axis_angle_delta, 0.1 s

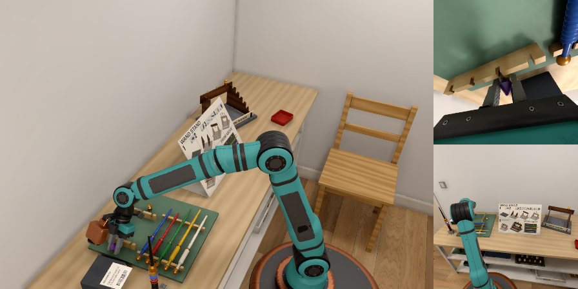R 726 433 793, 6 48 -88, -99 13 0, 24. Camera -17 1121 2004, 34 -72 -60, -90 -44 2

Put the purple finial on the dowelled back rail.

position: 0.0 0.0 0.1; gripper: 0.0
